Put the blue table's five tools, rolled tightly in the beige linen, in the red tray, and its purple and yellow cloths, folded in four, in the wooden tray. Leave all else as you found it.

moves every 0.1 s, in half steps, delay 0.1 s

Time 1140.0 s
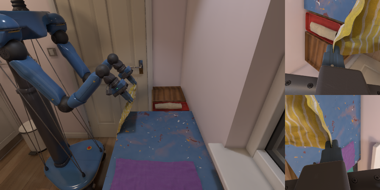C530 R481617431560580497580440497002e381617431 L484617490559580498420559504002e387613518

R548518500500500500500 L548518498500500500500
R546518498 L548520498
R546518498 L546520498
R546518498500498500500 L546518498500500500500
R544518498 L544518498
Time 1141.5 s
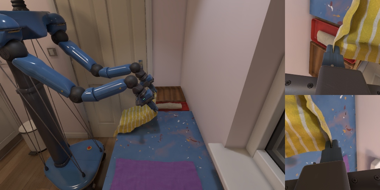C530 R516633430559581498581441497002e403600431 L519633488559581498419559503002e409594515

R532520499 L532520499
R530520499 L532520499
R530520499 L530520499
R528518499 L526518499
R524516499 L524516499
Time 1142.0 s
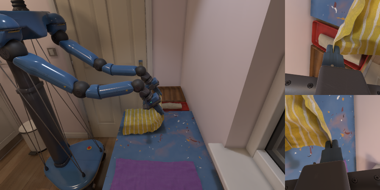C530 R525639429559581498581441497002e410591431 L527640488559581498419559503002e417581514

R514512499 L516510499
R506504500 L504504500
hold
R498498500
hold
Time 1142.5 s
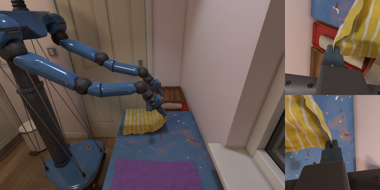C530 R527641429559581498580441497002e413588431 L529641488559581498419559503002e421573513

hold
hold
R490494500 L490494500
R478488501500498500500 L478488501500498500500
R472486499500496500500 L468488501
R470486499 L464486503500498500500
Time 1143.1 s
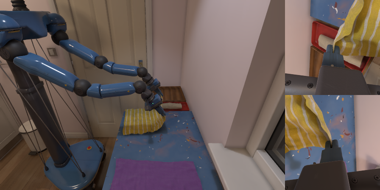C530 R524640429559581498581441498002e409593430 L527640488559581498419559503002e415585514

R470488499500498500500 L462490504500496500500
R470492499498496500500 L462494502
R468498499 L462496502500498500500
R466500501500498500500 L462498504500498500500
R464500501 L460500504500498500500
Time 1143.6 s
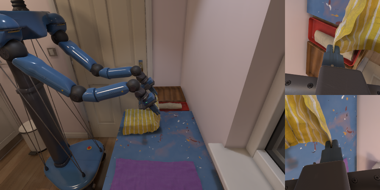C530 R515637429559581499581441500002e400602430 L516637488559581499419559500002e405598516

R462500500500498498500 L458502502500498500500
R462502500500496498500 L458502500500496498500
R462502502 L458502500
R462504502500498500500 L458502502
R462504502500498500500 L458502504502498500500
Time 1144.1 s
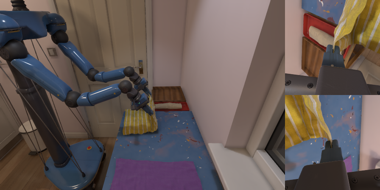C530 R505638429560580501580440502002e391610430 L504638489560580501420560498002e395608517

R462504500500498500500 L458504502
R462506500500498498500 L460508500500498498500
R462512500 L460512502
R464516499500498500500 L460516502
R464520499500498500500 L460520500
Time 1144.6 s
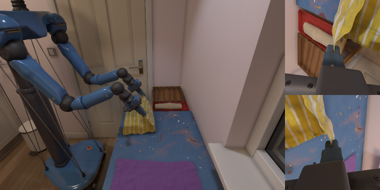C530 R494640429561579502579439503002e381617430 L493640489561579502421561497002e385615519

R464524499500498498500 L460522500500498498500
R464524499 L462524502
R464522499 L464524501
R466524499 L464524499
R468526499 L464526499
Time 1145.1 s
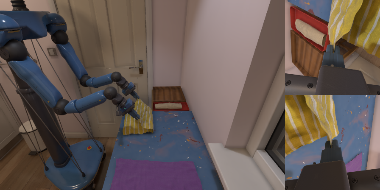C530 R483647429562579502579438504002e370622430 L481648489561579502421561497002e375620522

R468528499500500498500 L466528499500500498500
R468530501 L468530499
R470530501 L468530501
R472532499 L470530501
R474530499500498498500 L472530499500500498500
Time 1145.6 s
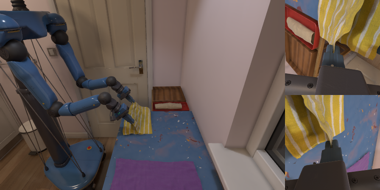C530 R475655429562578502578438504002e360625430 L473655489562578502422562497002e366624525

R476528499 L476530499
R478526499 L478526501
R482524501 L480524501
R484522501 L482522501
R484520501 L486520501
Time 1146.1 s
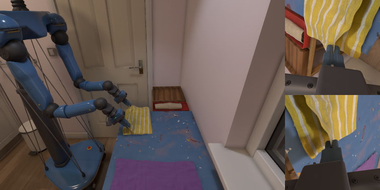C530 R469663429563578503578437504002e353627430 L466663489563578502422563497002e360625528

R486520501 L486520501
R488520500 L486520501
R490518500 L488516498
R492516500 L492516498
R494512500 L494512500
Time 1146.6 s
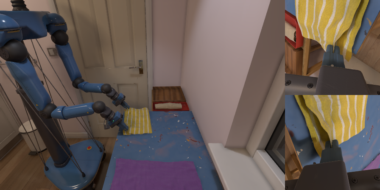C530 R466668429563578503578437504002e349627430 L463668489563578502422563496002e357626529

hold
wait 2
R500498500500500500510 L500500500500500500510
R500498500500500500506 L500500500500500500506
R500498500500500500508 L500498500500500500508
hold
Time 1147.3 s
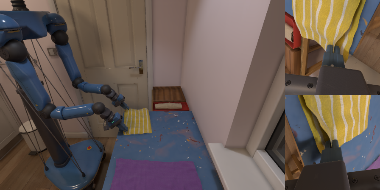C530 R466669429563578503578437504010e349627430 L462669489563578502422563496010e357626529

hold
hold
R500500500500500500504 L500500500500500500504
hold
R500498500 L500498500
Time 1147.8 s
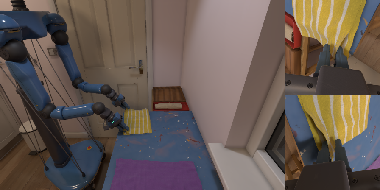C530 R466669429563578503578437504014e349627430 L462669489563578502422563496013e357626529

hold
hold
R498498500 L500498500
L498498500
R496498500 L496498500
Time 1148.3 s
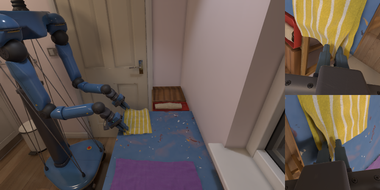C530 R466669429563578503578437504014e349627430 L462669489563578502422563496013e357626529

R492496498 L492496500
R488496498 L488496498
R484496499 L484496499
R480494499 L480494499
R476494499 L476494499
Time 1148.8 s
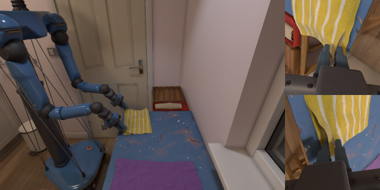C530 R462668429563578503578437504014e345628430 L459668489563578502422563496013e354627530

R476494499 L474494499
R478490499498498502504 L478490503494496502504
R482480501494496510500 L484484509482488507500
R488472502493492514508 L489480512474484511507
R490470502491490516500 L491480514470482511500
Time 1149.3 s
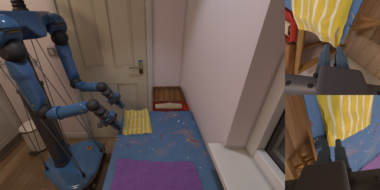C530 R456663429558581502581442509014e343628430 L453664491559581498420558484021e350627533

R490472502491492516512 L493480514470482511503
R492474504491492514500 L493482514470484511500
R492478504491492516504 L493484512472484511503
R494480504491492516500 L495486512472482511500
R496484506491488514504 L498488512470482511503
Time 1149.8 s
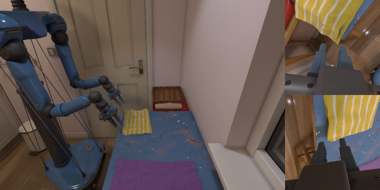C530 R454657430545589499588456521030e351627430 L451659494552584484420540456027e349628535

R496488506489484514500 L499494514470484511500
R496488510489480516504 L498496512473484513500
R498488512489480516500 L498498512475486517500
R499488514489480514503 L500500512475488519504
R499490516489480514500 L503502514475488519500
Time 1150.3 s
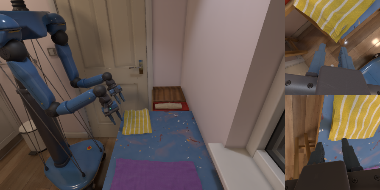C530 R453653433532595495587473541041e360625432 L451659498543585468424514437034e350627536

R499490518489480514504 L503502514475488519500
R499490520489480514500 L505502514475488519500
R501490524489478514503 L507502514475488519504
R501492524489480516500 L507502514475488519500
R501494526489480516504 L507504514477488519500
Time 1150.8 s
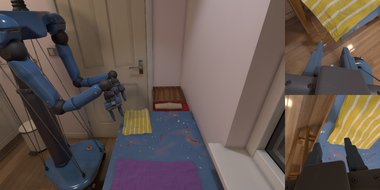C530 R453651439519598490580491560048e368622435 L452659502532581451432484428038e355627537

R503494528491480514500 L511504514477486519500
R503496528491480514503 L510504512475488519504
R505496528489480514500 L508502510475488519500
R505496522490484510500 L508502510475488519500
R502498512 L508504510475488519500
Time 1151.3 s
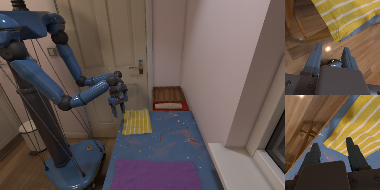C530 R455650446509598482567508574055e376619439 L455660505523572434449452429042e361626539

L510502506475488519504
L508502504475488519500
L506502504477488519500
L506504502479492521500
L506506502479496523500
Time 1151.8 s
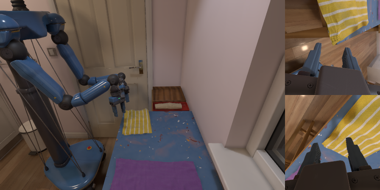C530 R454650446509598482567507574055e376619440 L458661506517559421467428439046e367624542

L506506502481498523500
L504508502481496523503
L504508502479496523500
L506508500479496523500
L506510500481496523500
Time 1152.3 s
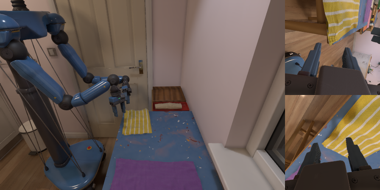C530 R454650446509598482567507574055e376619440 L459664507509547412485413453046e376621544

L506510500481498523504
L506510500479498523500
L504508500485496517500
L502504500494498506500
hold
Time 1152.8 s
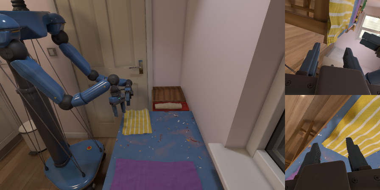C530 R455650446509598482567507574055e376619440 L460666507504534406502406466050e385617547

L498498500500500500500
hold
hold
L498500498 B501501500
L496500496 B502502500
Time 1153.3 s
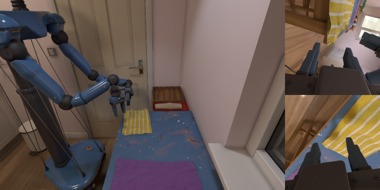C530 R455650446509598482567507574055e376619440 L460666506504534406502406466050e384617547

L494500494 B504502500
L492500494 B505503500
L488500493 B505504500
L486500491 B506505500
L484498491 B507505499
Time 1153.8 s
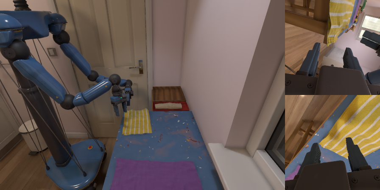C530 R457650448509598482567507574055e379619441 L460666506504534406502406466050e383619548

L482498489 B508506499
L481500487 B509507500
L479500487 B510508500
L479500487 B511508500
L477500485 B511508499
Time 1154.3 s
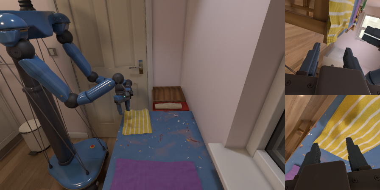C530 R463650452509598482567507574055e384619445 L460666506504534406501406466050e382622549

L475500483 B511508499
L473500483 B512509500
L473498483 B513509500
L473500483 B513510499
L473502483 B513510499
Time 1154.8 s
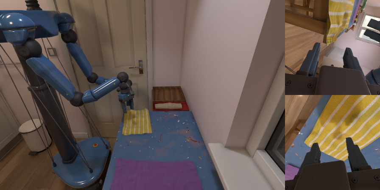C530 R470650456509598482567507573055e391619450 L460666506504534406501406466050e381625551

L471500483 B513510500
L471498481 B513510500
L471498481 B513510499
L473500483 B513509499
L473500483 B512509500
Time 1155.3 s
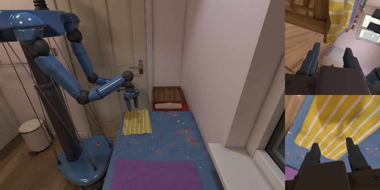C530 R478650461509598482568507573055e399619455 L460666506504534406501406466050e380627555

L475500481 B512509500
L475498483 B512509499
L475498485 B511508499
L477500485 B510508500
L477500487 B510508500
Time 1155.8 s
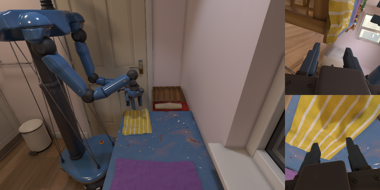C530 R484650465509598482568507573055e405619459 L459666506504534406501406466050e379628558

L479498489 B509507500
L481500489 B508506500
L483500489 B508505499
L486498491 B507505499
L488498493 B506504500
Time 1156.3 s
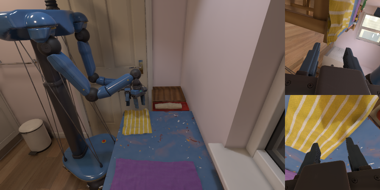C530 R488650468509598482568507573055e410619462 L459666506504534406501406466050e379628561

L490500493 B504504500
L492500494 B503503500
B502502500
L496498498
B501500500
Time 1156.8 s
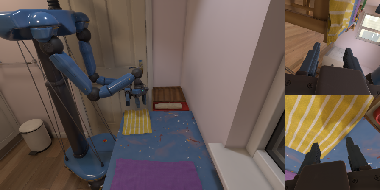C530 R490650470509598482568508573055e411619464 L459666506503534406501406466050e379628562

hold
hold
hold
hold
R501504514494490504500
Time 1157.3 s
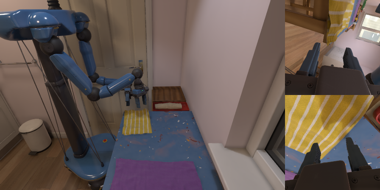C530 R490650469509598482568507573055e412619463 L459666506503534406501406466050e379628562

R501512526487480511500
R502514532485478513500
R504512532487478511503
R504512530487476511500
R502512530487476511500
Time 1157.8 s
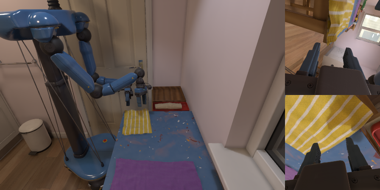C530 R491653477503595470550524583055e416616470 L459666506503534406501406466050e379628562

R502512530487478511500
R504512530485478511500
R504512530485478511500
R504512532487478511500
R504512532487478511500
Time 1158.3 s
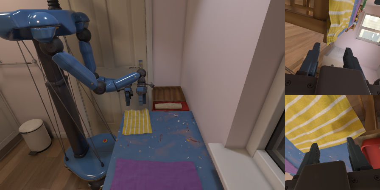C530 R492657486501590457527541587058e420612477 L459666506503534406501406466050e379628562

R504512530487478511500
R504512530487476511500
R504512530487476513503
R504510530487478511500
R504510530487480511500
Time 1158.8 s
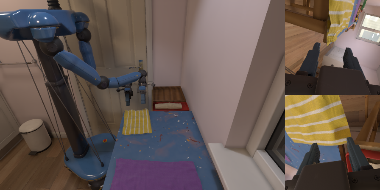C530 R493660495502584445503554584058e424606485 L459666506503534406501406466050e379628562

R503506518492488506500
hold
hold
hold
hold
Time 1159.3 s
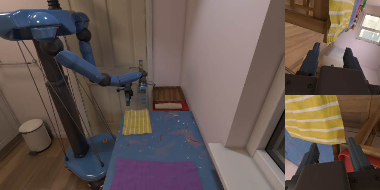C530 R493661497502582443497557582061e425604488 L459666506503534406501406466050e379628562

hold
hold
R500510500e498512500 L500510500e500510500
R498526500e498528500 L500526500e500528500
R498538500e500540500 L500538500e500538500
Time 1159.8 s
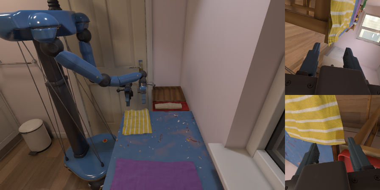C530 R493664497502582443497557582061e425607488 L459669506503534406501406466050e379631562

R500540500e500540500 L500540500e500540500
R502534500e500536500 L500532500e498536500
R500518500e500522500 L500518500e498522500
R500502500
hold
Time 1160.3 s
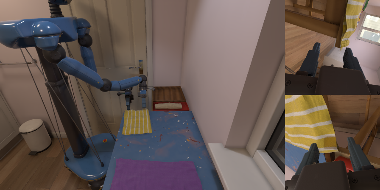C530 R493671497502582443497557582061e425614488 L459676506503534406501406466050e379638562

hold
hold
R504504498492498500500 L506496494498500500497
R508506496484496499497 L509492486496500500500
R508506498484496499500 L511492483494500500500
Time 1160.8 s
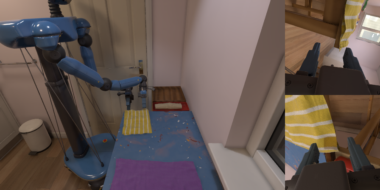C530 R494672496503578438496562578061e426612490 L460675504503533406501405467050e380638562

R506506498484496499500 L511494483494498500500
R506506496484496499500 L509494484494498498496
R506504498484496497500 L507494484494500498500
R508504498484496497500 L505494484494500500497
R504502496484496499500e540426538 L505496484
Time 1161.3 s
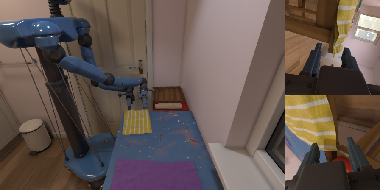C530 R496674495507567426494574567058e432602497 L463674499504527404501404473040e383638562

R500502494 L503498482498500500500
R499504490498500500500 L501498480
R501508484 L499498476
R501506480 L499498474
R499506478 L499500476
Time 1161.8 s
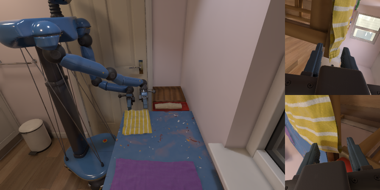C530 R497675492508564424494577564058e434600497 L463673493504526404501403474040e384638562

R499504480 L501500478
R499502486 L499498480
R499502490 L499498482
R500500494 L499500488
L500500492
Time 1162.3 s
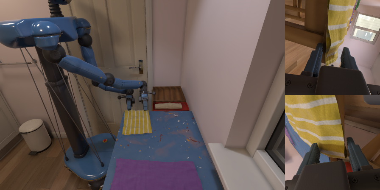C530 R497676488508564424494577564058e431606493 L463673488504526404501403474040e385638561

hold
hold
hold
R500494500 L500490500
R500488498 L500482500
R498486498 L500480500
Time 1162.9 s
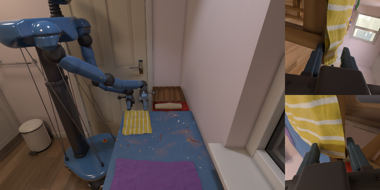C530 R497675488508564424494577564058e430607492 L463672488504526404501403474040e385638561

R498486498 L498482500
R500486498 L498484500
R500488498 L500484500
R502490498 L500486500
R502490498 L500490500
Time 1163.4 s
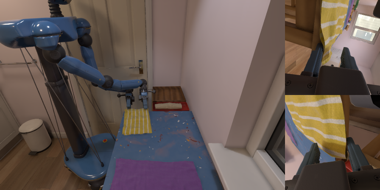C530 R496671488508564424494577564058e428609491 L463667488504526404501403474040e384638561

R500490496 L500494500
R500490496 L500496498
R500490496 L500496498
R500492496 L500498496
R500494496 L500500494
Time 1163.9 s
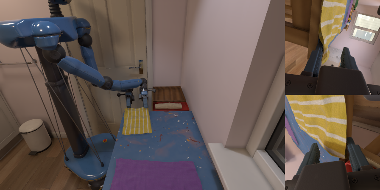C530 R497669487508564424494577564058e427611490 L463666487504526404501403474040e384638561

R500494496 L500500492
R500494494 L500498492
R500494494 L500498492
L500500494
hold
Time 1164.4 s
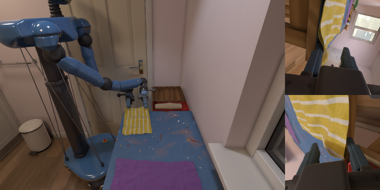C530 R497667486508564424494577564058e426612489 L463666485504526404501403474040e384638561

hold
hold
R500500500500500500493 L500500500500500500495
hold
hold
hold
